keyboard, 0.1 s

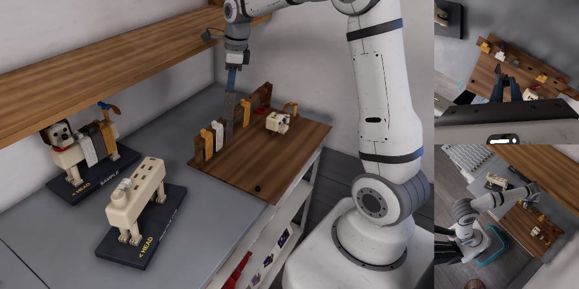R 33 431 888, -10 100 1, 4 0 100, 13. Base. Camera 699, -1 60 80, 100 2 0

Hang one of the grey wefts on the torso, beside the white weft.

> a13 r3 s13 e4 j1 x13
